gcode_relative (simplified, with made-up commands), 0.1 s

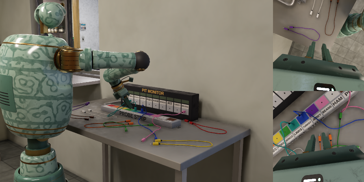R 485 -174 917, 46 -20 -87, -41 -91 0, 23. L 367 367 1083, 6 -29 -96, -98 -22 0, 23. Base. Camera -720 -1398 1311, 71 68 -18, 70 -72 0

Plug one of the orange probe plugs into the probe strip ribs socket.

T1 G91 G1 X-1.5 Y1.7 Z-2.9 A0.0 B0.0 C-0.3 S22.9
